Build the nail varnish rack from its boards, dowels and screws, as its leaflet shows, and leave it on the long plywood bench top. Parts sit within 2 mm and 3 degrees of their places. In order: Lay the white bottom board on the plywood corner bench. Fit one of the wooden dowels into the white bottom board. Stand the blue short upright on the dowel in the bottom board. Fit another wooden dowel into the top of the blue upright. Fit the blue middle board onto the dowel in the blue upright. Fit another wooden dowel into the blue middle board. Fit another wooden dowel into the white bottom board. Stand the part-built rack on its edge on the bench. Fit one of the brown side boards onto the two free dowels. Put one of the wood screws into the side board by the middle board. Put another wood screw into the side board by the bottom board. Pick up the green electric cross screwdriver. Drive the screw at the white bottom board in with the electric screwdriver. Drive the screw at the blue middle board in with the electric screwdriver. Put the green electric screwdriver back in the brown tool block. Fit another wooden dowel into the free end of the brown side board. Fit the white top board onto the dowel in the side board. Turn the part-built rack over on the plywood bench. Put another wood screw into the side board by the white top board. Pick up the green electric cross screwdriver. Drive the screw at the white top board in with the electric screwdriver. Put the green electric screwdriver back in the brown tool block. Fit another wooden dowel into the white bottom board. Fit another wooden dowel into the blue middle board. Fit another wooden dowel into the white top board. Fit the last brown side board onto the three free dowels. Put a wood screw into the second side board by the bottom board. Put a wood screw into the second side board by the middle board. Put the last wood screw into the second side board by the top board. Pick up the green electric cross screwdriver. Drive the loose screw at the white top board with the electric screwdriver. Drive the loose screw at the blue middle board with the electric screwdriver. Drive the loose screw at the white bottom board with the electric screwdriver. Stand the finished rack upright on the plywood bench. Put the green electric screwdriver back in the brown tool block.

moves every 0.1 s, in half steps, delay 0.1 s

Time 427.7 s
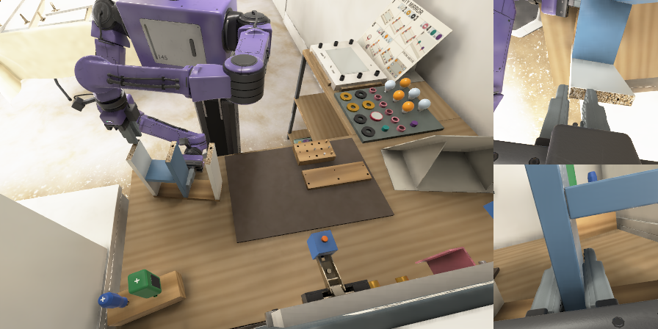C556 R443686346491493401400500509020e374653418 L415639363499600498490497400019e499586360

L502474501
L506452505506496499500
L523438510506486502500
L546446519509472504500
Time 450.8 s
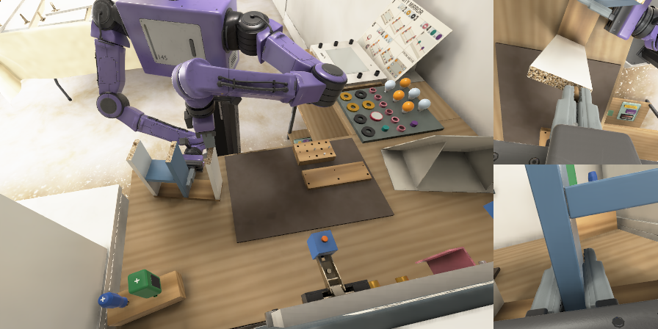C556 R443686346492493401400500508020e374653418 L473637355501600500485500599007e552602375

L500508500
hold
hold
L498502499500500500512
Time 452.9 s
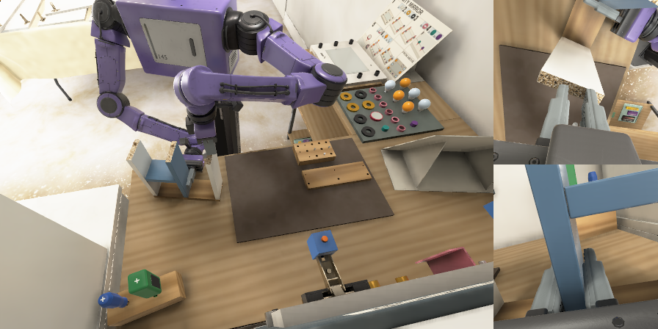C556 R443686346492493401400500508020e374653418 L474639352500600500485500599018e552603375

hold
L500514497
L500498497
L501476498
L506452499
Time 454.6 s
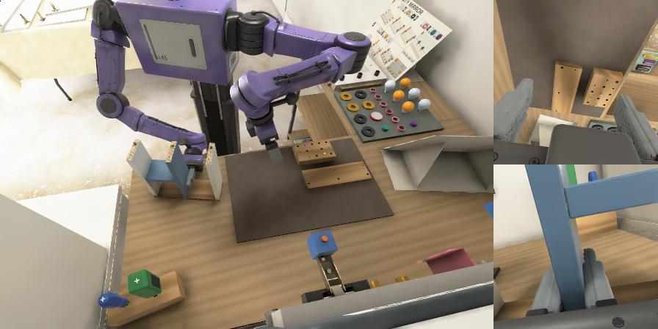C556 R444686346492493401400500508020e374653418 L523643356533594505484500599094e572596401

L633592512504500471500
L629596511503500472500
L622604511504500475500
L612612511502500477500e510500527
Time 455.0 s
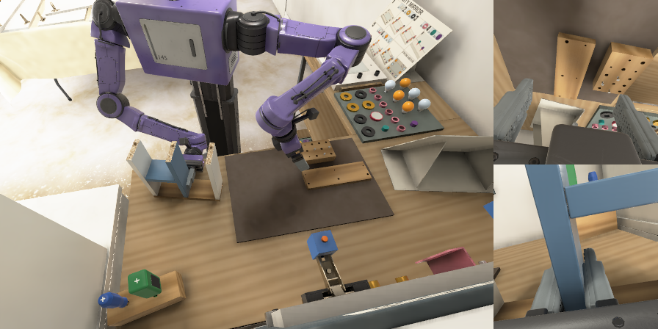C556 R444686346492493401400500508020e374653418 L546659358547588508484500599094e577598413

L593618509502502481500
L570620507501502486500
L542606504502502491500
L522584501
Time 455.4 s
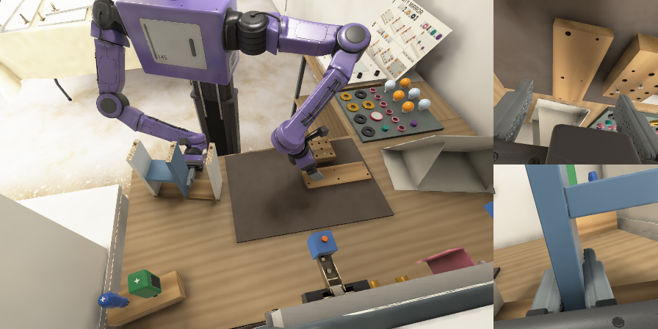C556 R444686346492493401400500508020e374653418 L561678360556582509484500599094e578599416

L507550500
L502524501
hold
hold
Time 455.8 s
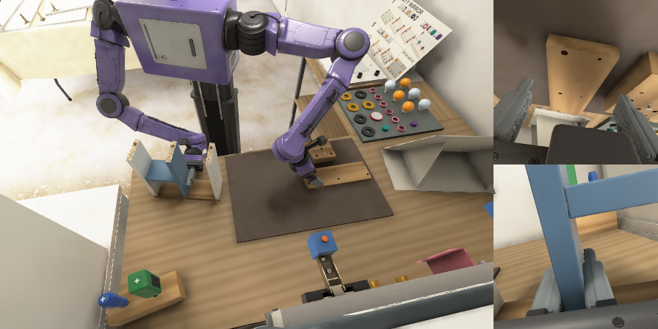C556 R444686346492493401400500508020e374653418 L562686360557582509484500599094e577600412

hold
L501518498
L502534497
L502546497
L501544498
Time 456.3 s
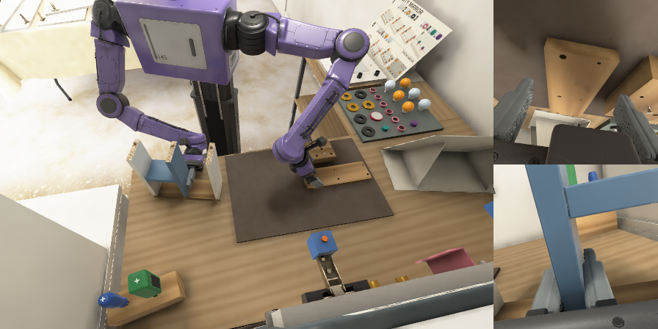C556 R444686346492493401400500508020e374653418 L563689360557582509484499599094e576600411

L500542500
L500538500
L500526500
hold
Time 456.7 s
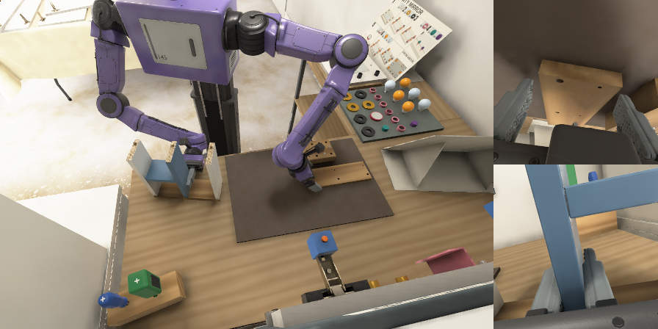C556 R444686346492493401400500508020e374653418 L563696360557582509484499599094e575602407

hold
hold
hold
hold
L498500499498500499460
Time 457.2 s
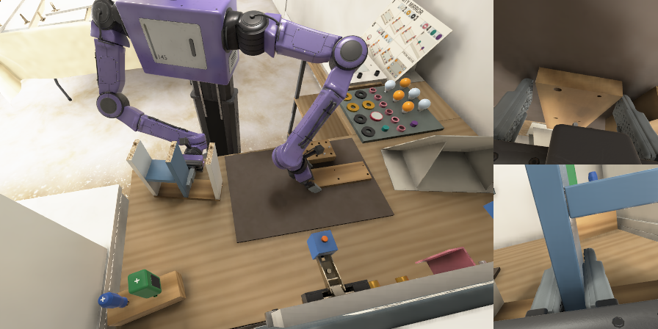C556 R444686346492493401400500508020e374653418 L563698360557582509484500599094e575602406

L498500499498500499460
L498500499500500500490
L500500500500500500490
L500500500500498500490
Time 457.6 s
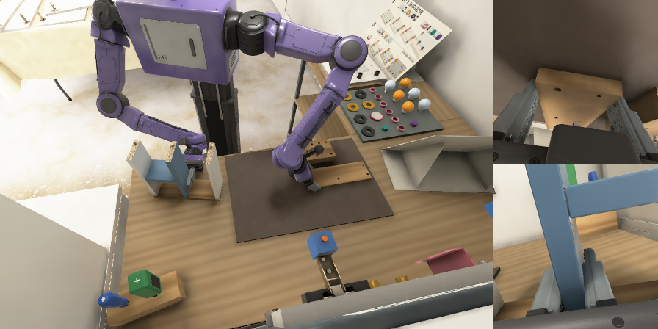C556 R444686346492493401400500508020e374653418 L563698360557582509485500599080e575602406

hold
hold
hold
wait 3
R498502499500500500530 L498476499
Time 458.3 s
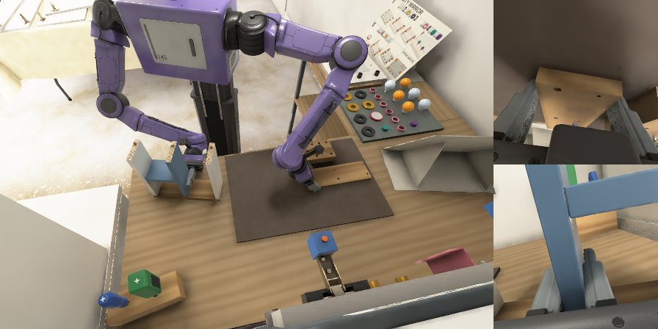C556 R444686346492493401400500508020e374653418 L563698360557582509484500599080e575602406

R498500499 L498450499
L498422496500504500500
R499496504 L494408495500510500500
R501500526 L480398483500528503500
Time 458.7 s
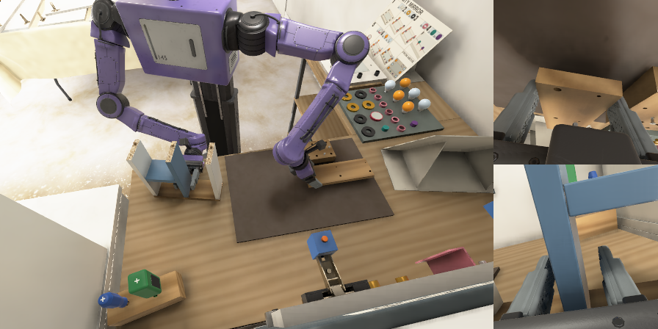C556 R443686346492493401400500508050e374653418 L563690360556582509485500599080e576601410

R503502550 L467396470501546506500
R507504570e496510512 L459406462502560507500e508484539
R507504580e491524536 L454418461501566508500
R507500585e489528542 L452430461501568508500
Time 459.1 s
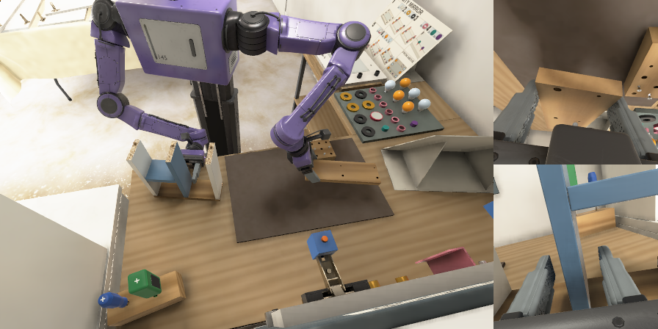C556 R444686354492493401400500508050e373654420 L557673355553585494512500599080e578598419

R505490586498500496500e486528549 L452436461498568509500
R504456585493496490500e477516538 L450440463498568509500
R500420577486492482500e466506529 L451444466498568509500
R497384558480490473500e458494516 L448444469497568508500
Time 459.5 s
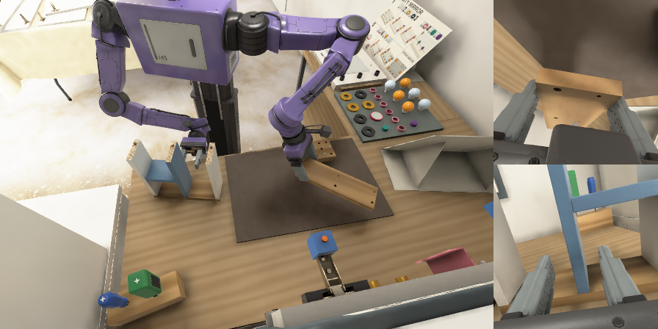C556 R445683369493492401400503507050e371658427 L549662348541588475550502586080e579597425

R494358535477488468500e457484500 L447446470496568509500
R491342508475488464500e460474480 L446444472496566509500
R490336490476486462500e464464465 L448446473496566509500
R490336470478484456500 L446446475494566508500
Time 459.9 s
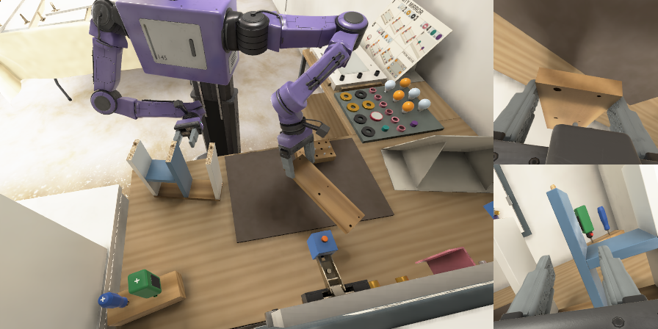C556 R444660374497481402402522498050e364656428 L540653343522589461580507560080e579597431

R492338457483484452490 L447446478493568510500
R496344442490482447500 L446444479493568510500
R500352433500482443500e494434431 L446442482493568510500
R507364430509482437500 L444442485493566510500
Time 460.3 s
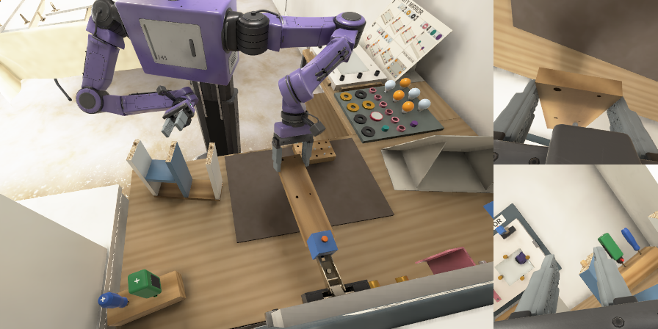C556 R443633367500473404413548487040e359648418 L531644339499589454596513523080e579598434

R513378435520482433500 L441442486493566510500
R520394447531484431500 L441440488493566510500
R524408461539486432500 L440438490492568511500
R529420472543488432500 L440436493492568511500
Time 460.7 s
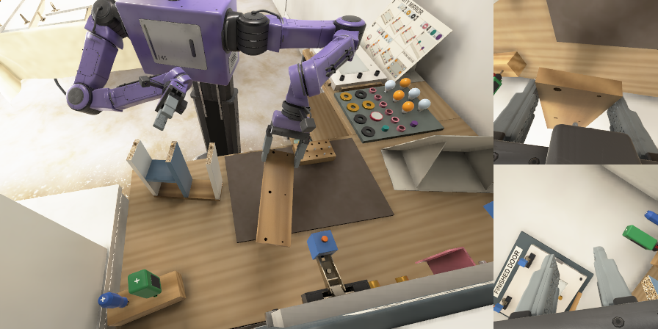C556 R445613356501486401439579488040e361638408 L521635337476587456597519483080e579599432

R532426481545488434500 L439438495492568511500
R532436477543490440500 L439436495490566510500
R530448467537492450500 L438436496490566510500
R523468452526494465500 L438436496489566512500
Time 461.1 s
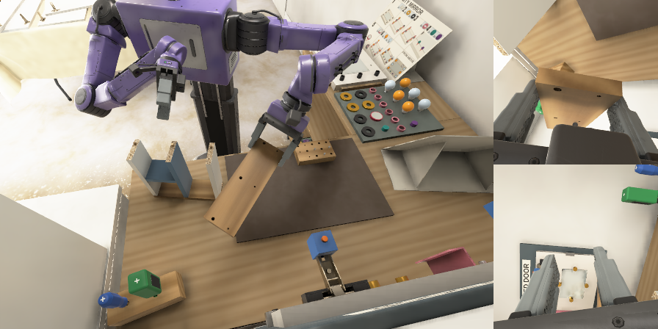C556 R451601352507510401473596508040e372635402 L511624336454583467581523446080e579599425

R517484448517496478500 L438438499489566512500
R509496462 L441440498489566512500
L444440501488566513500
R501500496 L448444503489566514500
